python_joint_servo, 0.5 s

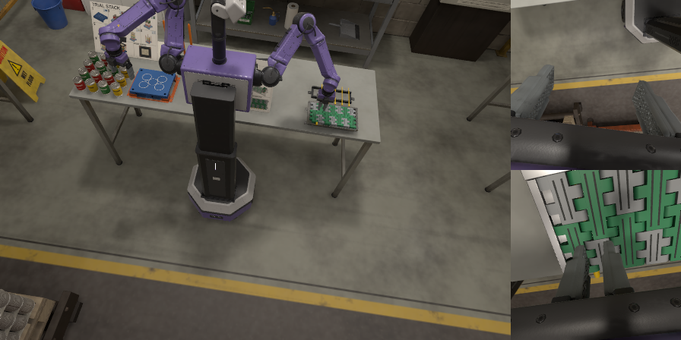R joints 136 20 -66 123 72 -44 74, 182 -571 112, -1 0 -100, 0 -100 0, 20. L joints 148 -8 -123 136 48 -84 53, -7 472 356, 0 0 -100, -29 -96 0, 94. Torso joints 829. Base. Camera -1134 -247 1525, 51 0 -86, 13 -99 7
right.servo_j([2.373, 0.342, -1.151, 2.146, 1.259, -0.764, 1.288])
right.gripper.move(0.020)
left.servo_j([2.588, -0.143, -2.146, 2.371, 0.830, -1.458, 0.929])
left.gripper.move(0.094)
torso.move(0.829)
base.move(0.000, 0.000, 0.000)

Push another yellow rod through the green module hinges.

right.servo_j([2.196, 0.275, -0.956, 1.860, 1.223, -0.873, 1.701])
left.servo_j([2.587, -0.144, -2.146, 2.374, 0.829, -1.455, 0.926])
torso.move(0.830)
